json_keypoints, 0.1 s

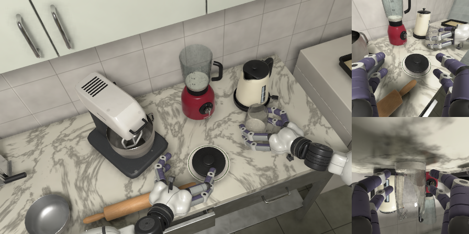R 930 -120 963, 79 45 -42, -50 87 0, 122, tips 30 -74 234, 29 73 235, -29 74 235, -29 -74 235. L 698 215 1048, 81 -43 -41, -47 -88 0, 161, tips 29 93 235, 29 -94 235, -29 -93 235, -29 94 235. Camera 116 209 2230, 58 2 -81, -8 -99 -9
{"right": {"points": [834.7, -174.1, 1012.9, 964.7, -182.0, 962.9, 894.4, -58.7, 962.4], "thumb": [29.8, -74.3, 234.5], "index": [29.5, 73.3, 234.9], "middle": [-29.5, 73.9, 234.6], "ring": [-29.5, -73.8, 234.9]}, "left": {"points": [601.1, 265.8, 1096.5, 655.6, 134.3, 1047.9, 740.3, 294.7, 1047.4], "thumb": [29.5, 93.5, 234.5], "index": [29.5, -93.5, 234.7], "middle": [-29.5, -93.1, 235.0], "ring": [-29.5, 94.2, 234.7]}}

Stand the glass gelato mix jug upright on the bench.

{"right": {"points": [834.8, -174.1, 1012.8, 964.7, -181.9, 962.9, 894.5, -58.7, 962.4], "thumb": [29.8, -73.9, 234.5], "index": [29.5, 73.7, 234.9], "middle": [-29.5, 74.4, 234.6], "ring": [-29.5, -74.2, 234.9]}, "left": {"points": [601.0, 266.0, 1096.4, 655.5, 134.3, 1047.8, 740.3, 295.1, 1047.3], "thumb": [29.5, 93.6, 234.5], "index": [29.5, -93.4, 234.5], "ring": [-29.5, 93.4, 234.3]}}
